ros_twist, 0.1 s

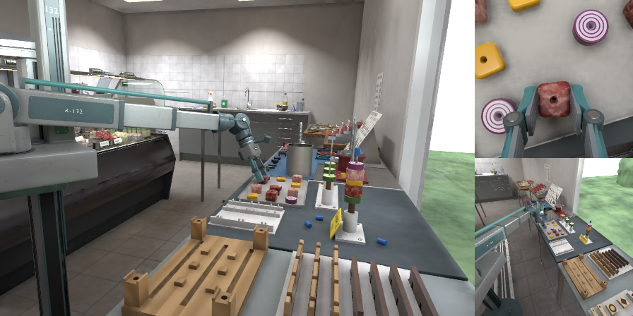R 306 780 850, 48 14 -87, 29 -96 0, 32. Base. Camera 1110 -117 1167, -71 67 -20, 68 73 3

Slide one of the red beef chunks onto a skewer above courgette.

twist: {linear: {x: 0.006, y: 0.008, z: 0.130}, angular: {x: 0.00, y: 0.00, z: 0.00}}
gripper: {position: 0.027}
cmd_vel: {linear: {x: 0.000, y: 0.000}, angular: {z: 0.00}}
